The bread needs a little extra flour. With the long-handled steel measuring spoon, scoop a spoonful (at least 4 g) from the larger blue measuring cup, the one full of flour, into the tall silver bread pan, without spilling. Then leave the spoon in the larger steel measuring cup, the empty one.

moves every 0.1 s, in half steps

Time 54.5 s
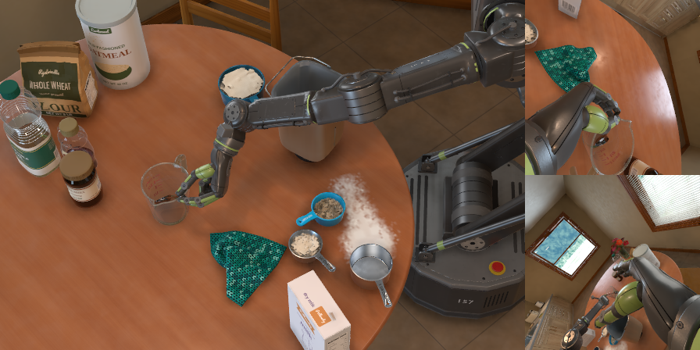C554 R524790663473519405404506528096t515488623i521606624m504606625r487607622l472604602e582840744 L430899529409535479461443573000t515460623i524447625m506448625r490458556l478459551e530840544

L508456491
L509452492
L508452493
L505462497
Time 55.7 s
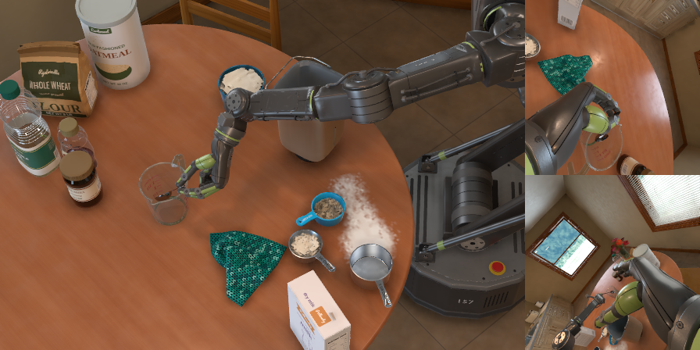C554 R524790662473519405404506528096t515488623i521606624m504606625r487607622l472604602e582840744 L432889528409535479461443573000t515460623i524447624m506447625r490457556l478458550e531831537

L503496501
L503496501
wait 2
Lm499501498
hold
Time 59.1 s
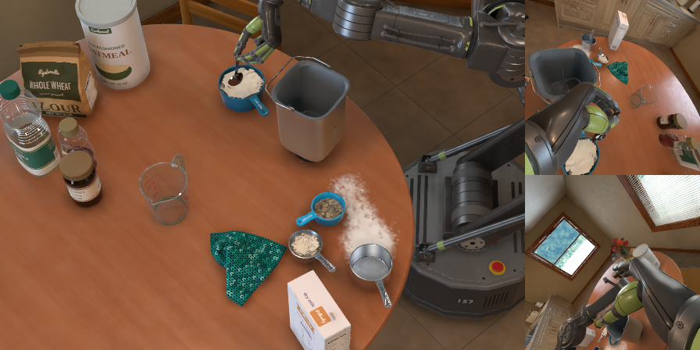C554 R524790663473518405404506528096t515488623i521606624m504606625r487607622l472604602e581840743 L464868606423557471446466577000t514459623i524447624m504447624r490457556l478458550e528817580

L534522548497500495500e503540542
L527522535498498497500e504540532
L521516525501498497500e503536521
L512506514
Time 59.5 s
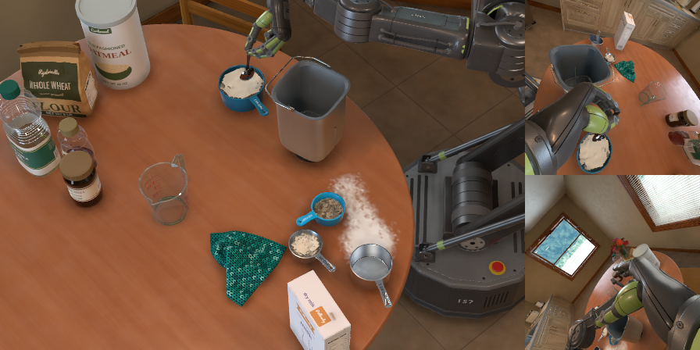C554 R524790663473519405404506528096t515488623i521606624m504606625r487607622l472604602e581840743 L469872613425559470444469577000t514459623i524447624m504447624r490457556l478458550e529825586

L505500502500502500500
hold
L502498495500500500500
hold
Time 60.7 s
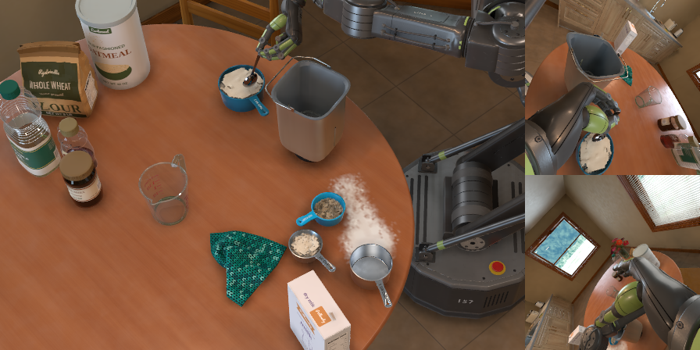C554 R524790663473518405404506528096t515488623i521606624m504606625r487607622l472604602e581840743 L476882621418540459446471579000t514459623i524447624m504447624r490457556l478458550e533834598

L511532508499496510500
L508530502504496507500e510532510
L506528499507496505500e506536499
L508526493511496508500e499532489
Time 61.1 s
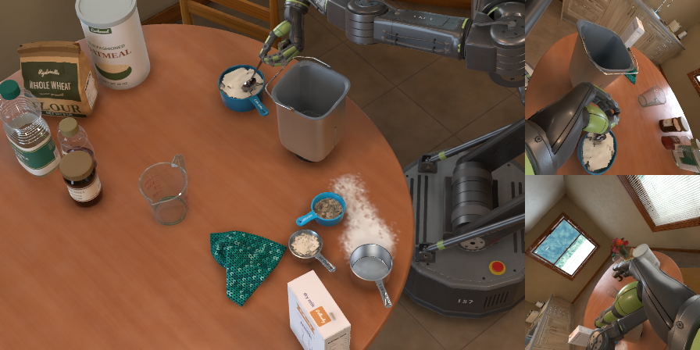C554 R524790663473519405404506528096t515488623i521606624m504606625r487607622l472604602e581840743 L477888621417538458445465576000t515459623i524447624m504447624r490457556l478458550e535841601

L509524492513496511500e496524484
L511524491516494512500e495522482
L511524491516494512500e496524477
L511524491516494512500e497524479
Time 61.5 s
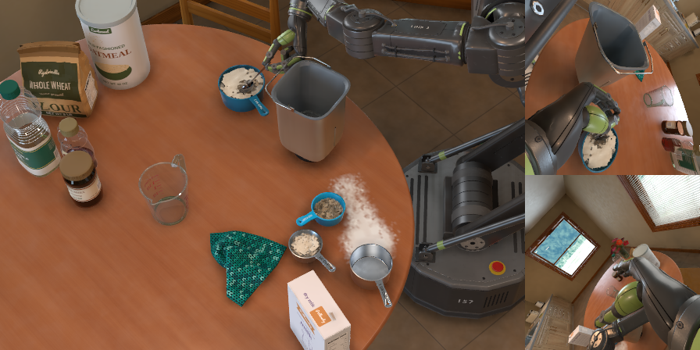C554 R524790663473519405404506528096t515488623i521606624m504606625r487607622l472604602e581840743 L478893620416535458446454570000t515459623i524447624m504447624r490457556l478458550e534846596

L512522493517492513500
L513522495518492515500
L513520495518494515500
L513520495520494514500
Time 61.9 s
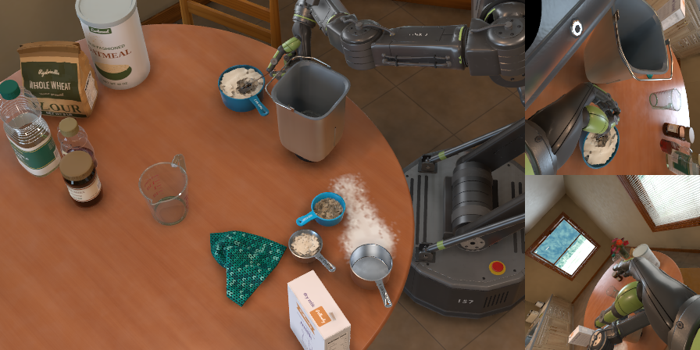C554 R524790663473519405404506528096t515488623i521606624m504606625r487607622l472604602e581840743 L481898619415531458448438559000t515459623i524447624m504447624r490457556l478458550e533850591

L513520495520492514500
L513522495518492515500
L514522497518494515500
L513520499518494515500
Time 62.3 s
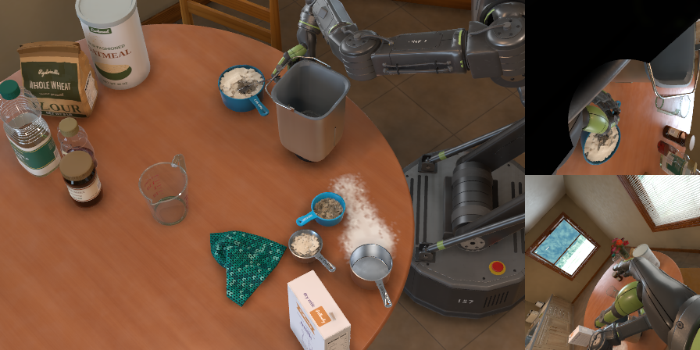C554 R524790663473519405404506528096t515488623i521606624m504606625r487607622l472604602e581840743 L484903619414528458453425547000t515459623i524447624m504447624r490457556l478458550e533853586

L512520500518492515500
L512520500517492518500
L513518502517492518500
L514518501516492516500
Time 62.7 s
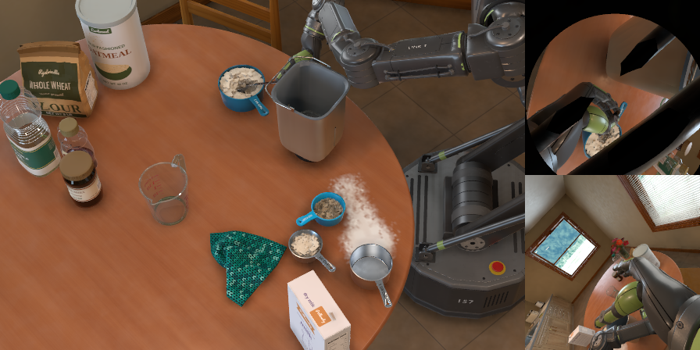C554 R524790663473519405404506528096t515488623i521606624m504606625r487607622l472604602e581840743 L486908620413522456461415534000t515459623i524447624m504447624r490457556l478458550e533857584

L513518502516492516500
L514518504517494518500
L514518504515494519500e503508496
L514514504515492519500e500502500
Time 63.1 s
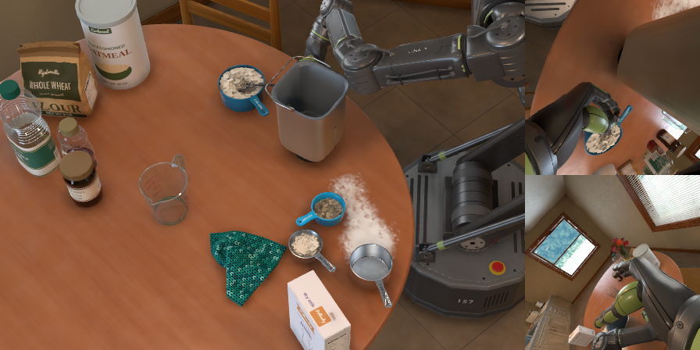C554 R524790663473519405404506528096t515488623i521606624m504606625r487607622l472604602e581840743 L488911620413517454470408523000t515459623i524447624m504447624r490457556l478458550e534860582

L514512504516492521500e502506499
L514512504515492522500
L514512504515492522500
L513510507515494522500
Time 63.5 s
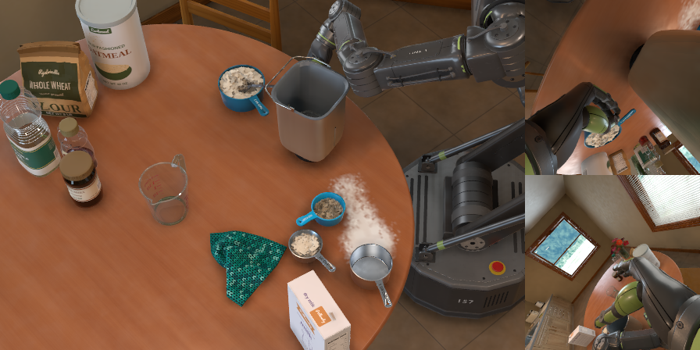C554 R524790663473519405404506528096t515488623i521606624m504606625r487607622l472604602e581840743 L491914622414508449485401509000t515459623i524448624m504446624r490457556l478458550e535862582

L513508507515492522500
L513504507513492523500
L511498508511492524500
L508494507511492524500
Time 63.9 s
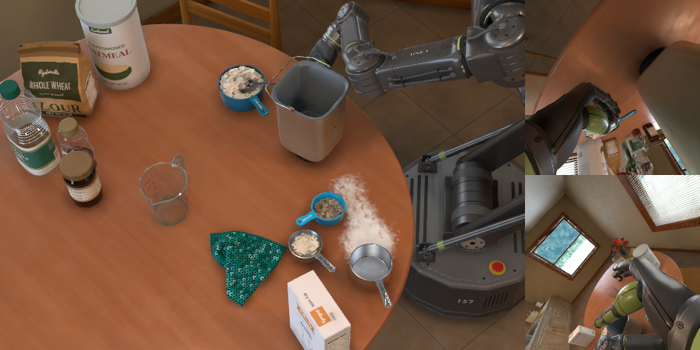C554 R524790663473519405404506528096t515488623i521606624m504606625r487607622l472604602e581840743 L494915624417499444502400499000t515460623i524448624m504446624r490457556l478458550e537865583

L507492505509490525500
L507492505507492521500m501508496
L506494506506496515500
hold
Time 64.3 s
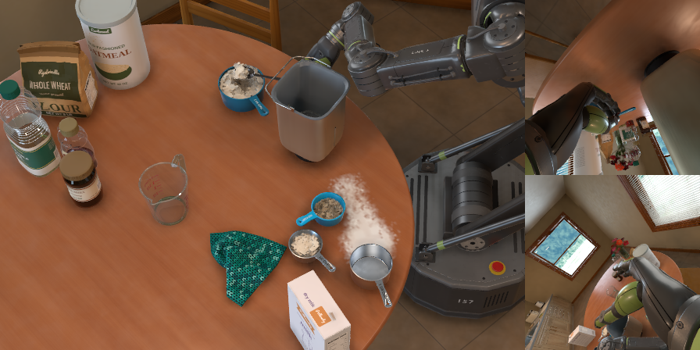C554 R524790663473519405404506528096t515488623i521606624m504606625r487607622l472604602e581840743 L495914625420491440515401494000t515460623i524448624m504447624r490457556l478458550e538866586

Lm501508496
hold
hold
L502496499501498502500
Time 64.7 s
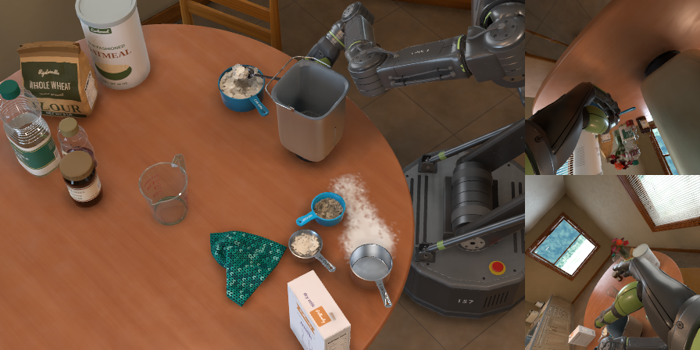C554 R524790663473519405404506528096t515488623i521606624m504606625r487607622l472604602e581840743 L495914625420491440515401494000t515460623i524448624m505447624r490457556l478458550e538867586

hold
L502498499500500500500
hold
L503498496
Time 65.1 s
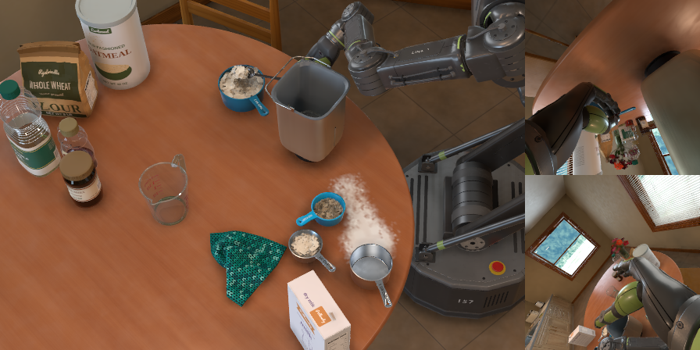C554 R524790663473519405404506528096t515488623i521606624m504606625r487607622l472604602e581840743 L495914625421491440515401494000t515460623i524448624m505447623r490457556l478458550e538867586

hold
hold
hold
hold
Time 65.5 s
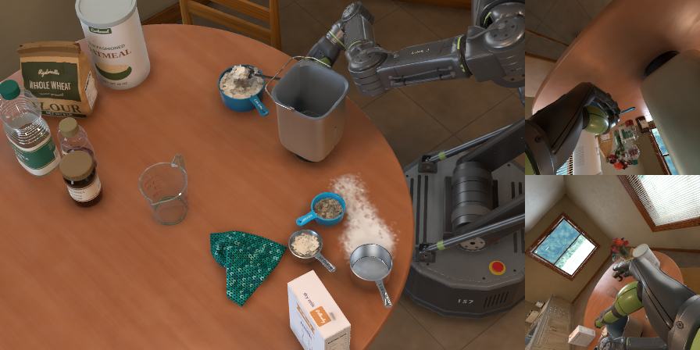C554 R524790663473519405404506528096t515488623i521606624m504606625r487607622l472604602e581840743 L495914625421491440515401494000t515460623i524448624m505447623r490457556l478458550e538867586

L501482497501500502500
L501466497499500503500
L501450497499500503500
L500442496500502504500
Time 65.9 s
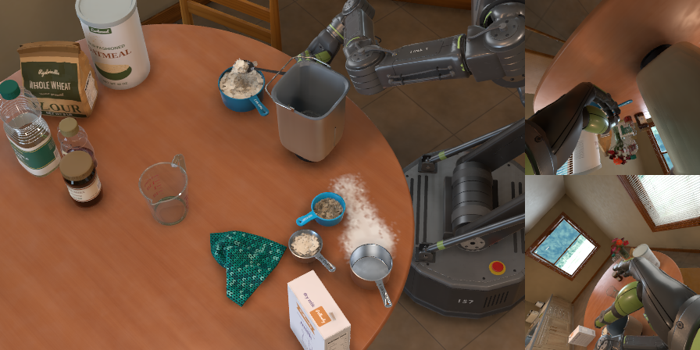C554 R524790663473518405404506528096t515488623i521606624m504606625r487607622l472604602e581840743 L495906625421490440517402494000t515460623i524448624m505447623r490457556l478458550e536864585

L499432494498502505500
L501428493
L498424492497502504500e477446492
L496420493500504504500e474424494
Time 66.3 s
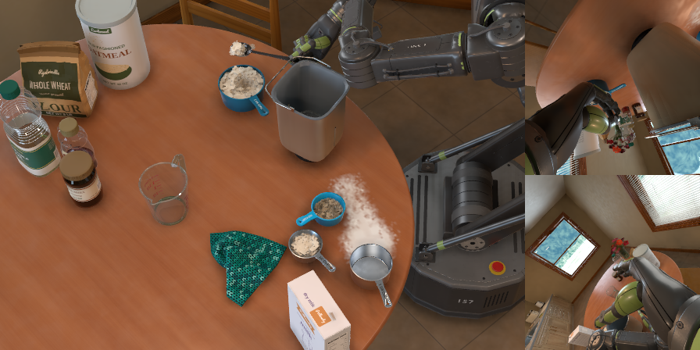C554 R524790663473519405404506528096t515488623i521606624m504606625r487607622l472604602e581840743 L494891623420487442519402496000t515460623i524448624m505447623r490457556l478458550e532855582

L496418493499506503500e475414493
L494416490499508503500e479408487
L494418485501512502500e483404478
L492420482500514500500e486402471
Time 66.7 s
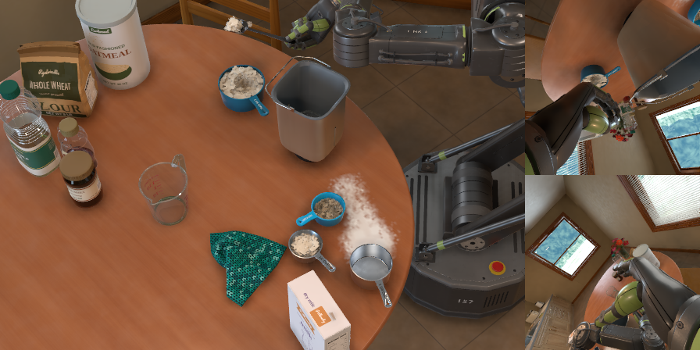C554 R524790663473518405404506528096t515488623i521606624m504606625r487607622l472604602e581840743 L492873621415486449520402494000t515460623i524448624m505447623r490457556l478458550e527835579

L491430473500518500500e494406457
L488440463500524500500e501404444
L487454452500530500500e506420421
L485458444502534499500e513434405
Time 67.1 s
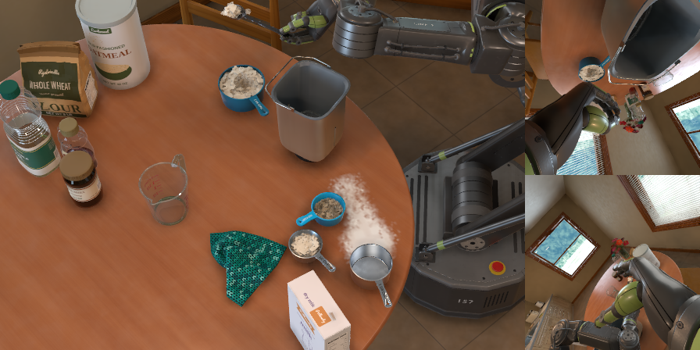C554 R524790663473518405404506528096t515488623i521606624m504606625r487607622l472604602e581840743 L489862614407486466518402491000t515460623i524448624m505447623r490457556l478458550e527816566

L487466441502534499500e519452391
L491474436500534500500e526468384
L501484433500534500500e535484384
L508490433500532500500e544492379
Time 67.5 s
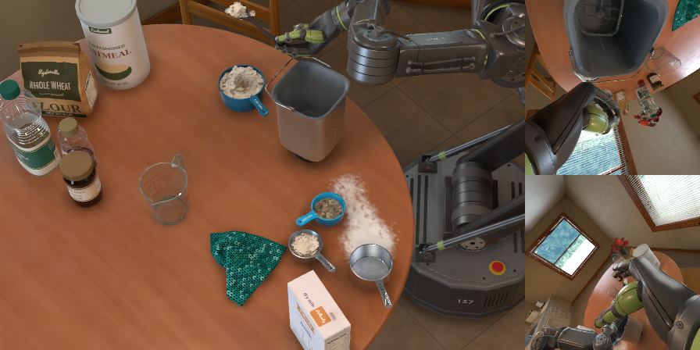C554 R524790662473519405404506528096t515488623i521606624m504606625r487607622l472604602e581840743 L488858601401488491513402486000t515460623i524448624m505447623r490457556l478458550e533808542

L512496431501532502500e556502379
L514500430501530502500e568512377
L515502432500530500500e582534376
L513502433500530500500e596554377
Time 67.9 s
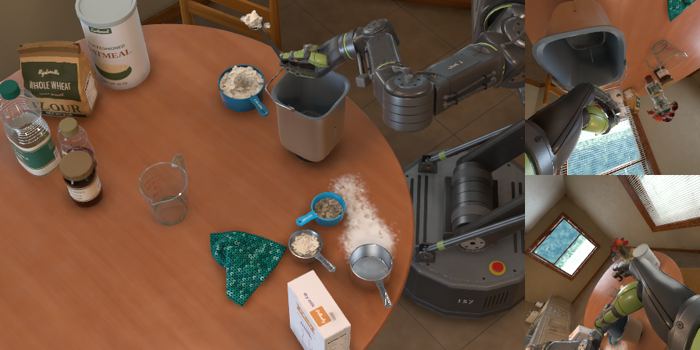C554 R524790662473519405404506528096t515488623i521606624m504606625r487607622l472604602e581840743 L490858590401488511510402483000t515460623i524448624m505447623r490457556l478458550e547811515

L511500434500530500500e607560389
L510500437500530500500e614552408
L510500440500532500500e616546428
L508500445500532500500e608544444
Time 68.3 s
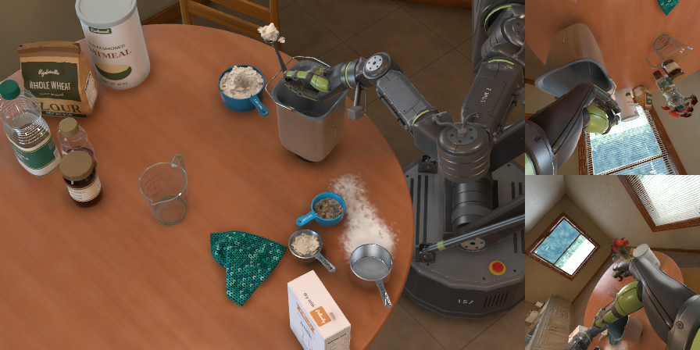C554 R524790662473519405404506528096t515488623i521606624m504606625r487607622l472604602e581840743 L493859576407488536505402481000t515460623i524448624m505447623r490457556l478458550e571822494

L508500445500530500500
L509502447501528502500
L510506448499526503500
L512510452497522502500
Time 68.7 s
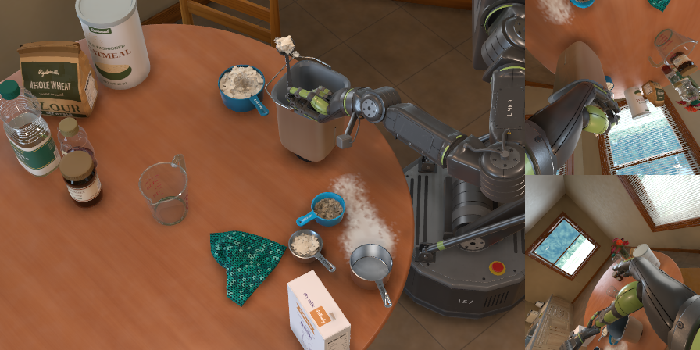C554 R524790662473519405404506528096t515488623i521606624m504606625r487607622l472604602e581840743 L494860565416488553501402480000t515460623i524448624m505447623r490457556l478458550e590830488

L514514451497520502500
L516516452497518502500
L517518453496516500500
L517518461496516500500
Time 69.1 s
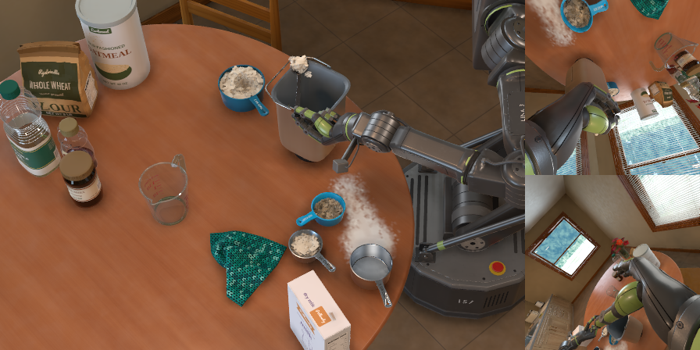C554 R524790662473519405404506528096t515488623i521606624m504606625r487607622l472604602e581840743 L497864555424489564499402482000t515460623i524448624m505447623r490457556l478458550e600834487

L514514467497514502500
L511510475497512502500
L507506487
L503500498
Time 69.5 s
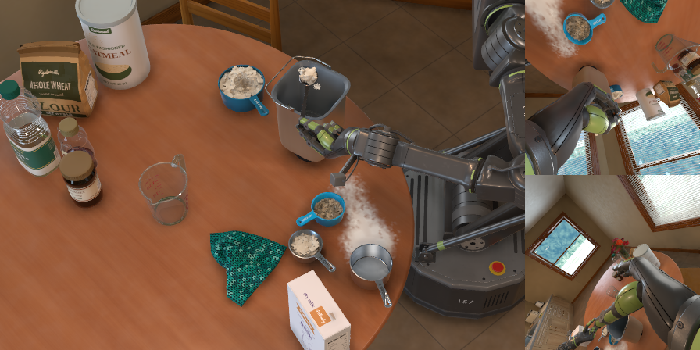C554 R524790662473519406404506528096t515488623i521606624m504606625r487607622l472604602e581840743 L499866551428489569499401484000t515460623i524448624m505447623r490457556l478458550e603836487

hold
hold
L503498501
hold
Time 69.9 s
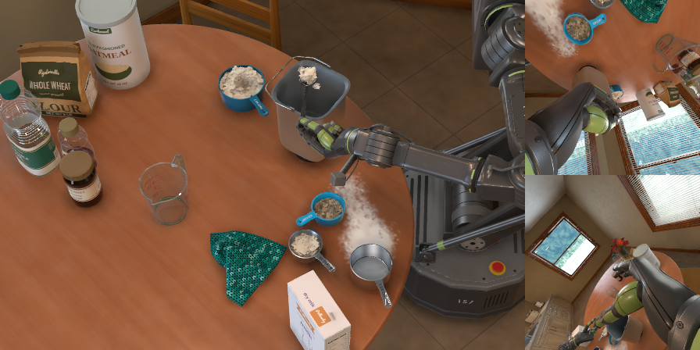C554 R524790662473519406404506528096t515488623i521606624m504606625r487607622l472604602e581840743 L499866551428489569499401484000t515460623i524448624m505447623r490457556l478458550e603836487

hold
hold
hold
hold
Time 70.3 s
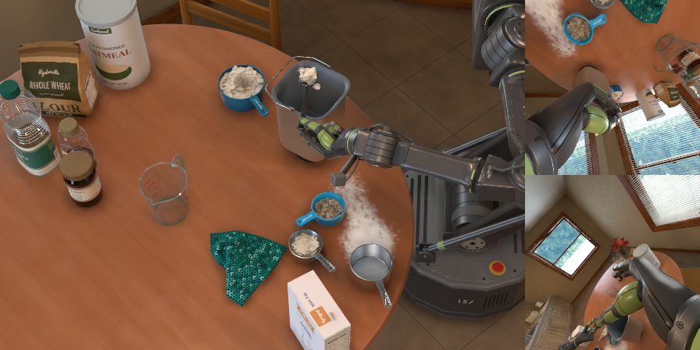C554 R524790662473519406404506528096t515488623i521606624m504606625r487607622l472604602e581840743 L499866551428489569499401484000t515460623i524448624m505447623r490457556l478458550e604836487

hold
hold
hold
hold
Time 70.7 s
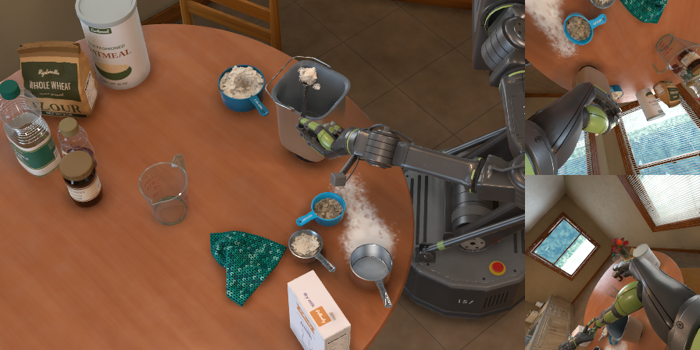C554 R524790662473519406404506528096t515488623i521606624m504606625r487607622l472604602e581840743 L499866551428489569499401484000t515460623i524448624m505447623r490457556l478458550e604836487

hold
Le497492499
Le496482497
hold
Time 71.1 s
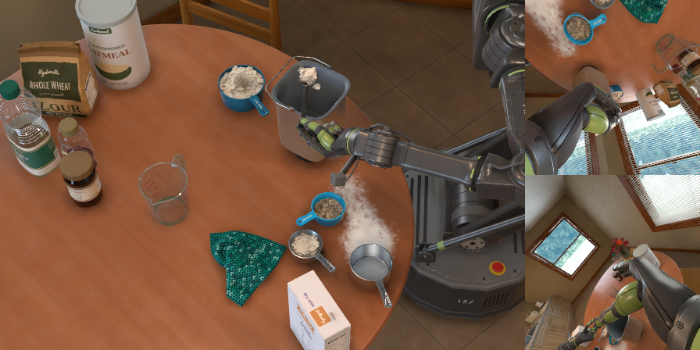C554 R524790662473519406404506528096t515488623i521606624m504606625r487607622l472604602e581840743 L499866551428489569499401484000t515460623i524448624m505447623r490457556l478458550e603834486

Le496484497
hold
Re501500502 Le496480500
hold
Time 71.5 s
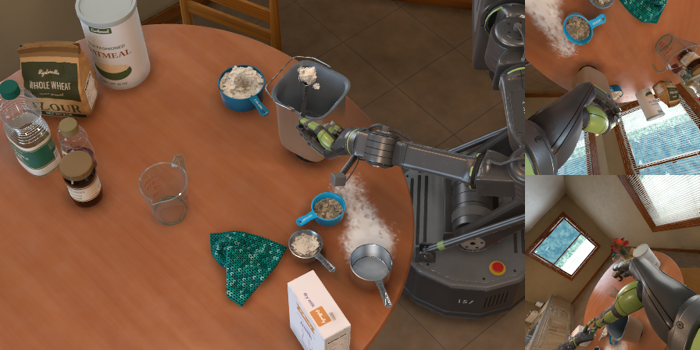C554 R524790662473519405404506528096t515488623i521606624m504606625r487607622l472604602e581840743 L499866551428489569499401484000t515460623i524448624m505447623r490457556l478458550e603830486

Re501500502 Le496484500
hold
Re501500502 Le496484500
L501496502
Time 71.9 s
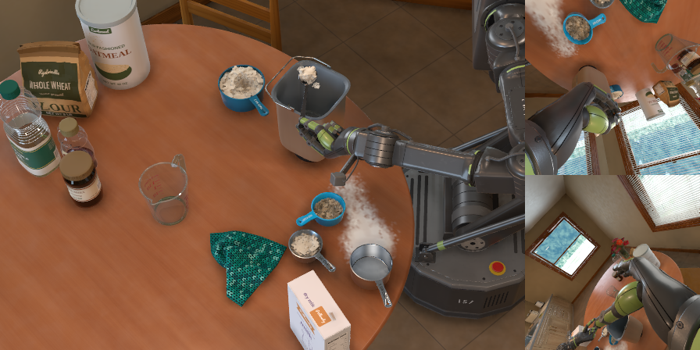C554 R524790662473519405404506528096t515488623i521606624m504606625r487607622l472604602e582840744 L499866551428489569499401484000t515460623i524448624m505447623r490457556l478458550e602827486

Re501500502 Le496484500
hold
Le495484503
Le495478503
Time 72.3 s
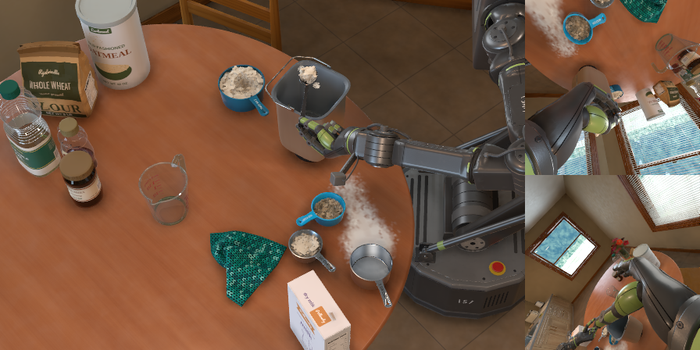C554 R524790662473519405404506528096t515488623i521606624m504606625r487607622l472604602e582840744 L499866551428489569499401483000t515460623i524448624m505447623r490457556l478458550e601825487

hold
L503498501500502500500e497486502
Le497482502
Le490482503
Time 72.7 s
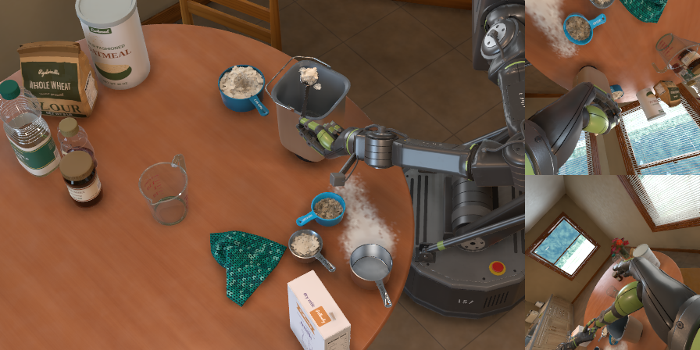C554 R524790662473519406404506528096t515488623i521606624m504606625r487607622l472604602e581840744 L499866551429489569499401483000t515460623i524448624m505447623r490457556l478458550e600821487

hold
L501496502e495478503
Le491478505
Le493478504
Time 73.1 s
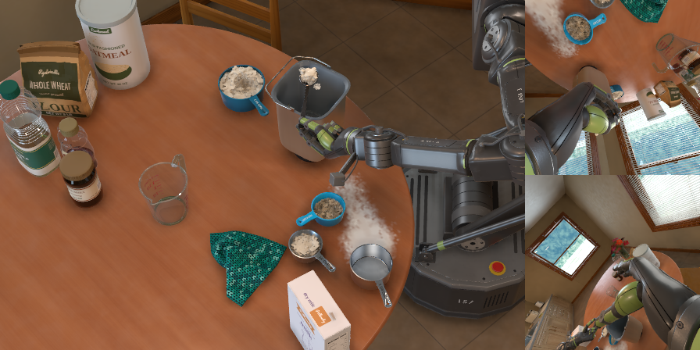C554 R524790662473519406404506528096t515488623i521606624m504606625r487607622l472604602e582840744 L499866551429489569499401483000t515460623i524448624m505447623r490457556l478458550e598817488

hold
Le491480505
L501498502498500501500
L495492503491504505500
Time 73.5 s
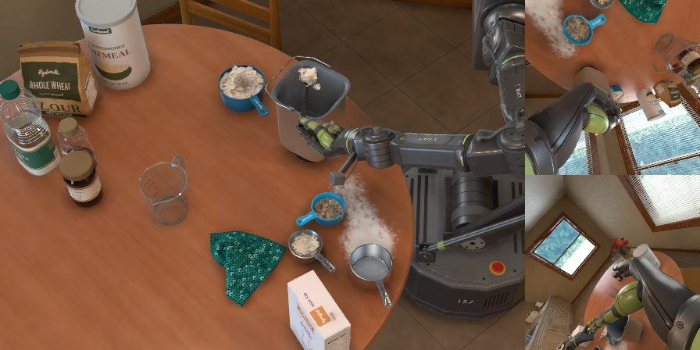C554 R524790662473519406404506528096t515488623i521606624m504606625r487607622l472604602e582840744 L499866551429490569499401484000t515460623i524448624m505447623r490457556l478458550e597813489

L487482505483512507500
L481476506474518510500
L475470509467522514500e468468513
L472466516463524516500
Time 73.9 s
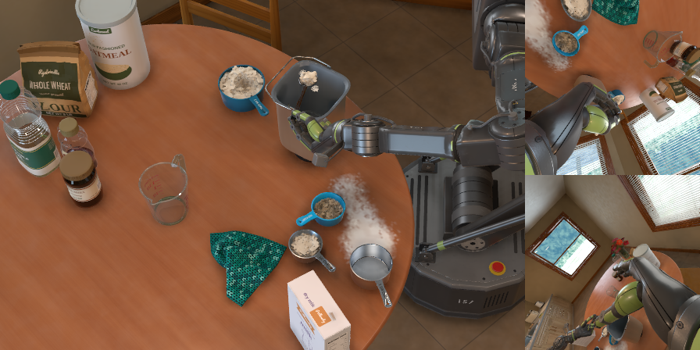C554 R524790662473519406404506528096t515488623i521606624m504606625r487607622l472604602e582840744 L495862553440499580507400505000t515460623i524448624m505447623r490457556l478458550e592808490

L473464522461524517500
L476464527461524520500
L480466530461526520500
L482468533462526519500
